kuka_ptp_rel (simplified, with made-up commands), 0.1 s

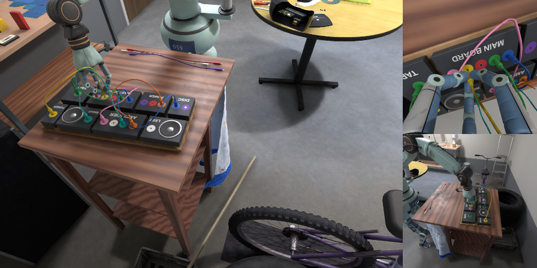R joints 12 38 71 17 56 -68, 619 -85 947, 17 17 -97, 66 71 25, 6, tips 0 -11 144, 11 3 145, -11 4 146. Torso joints 245. Base. Camera 1146 456 1478, -60 -21 -77, -27 96 -5

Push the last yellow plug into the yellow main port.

PTP_REL {A1 -0.03, A2 0.26, A3 -0.08, A4 0.02, A5 -0.17, A6 -0.02}
GRIP(0.0)
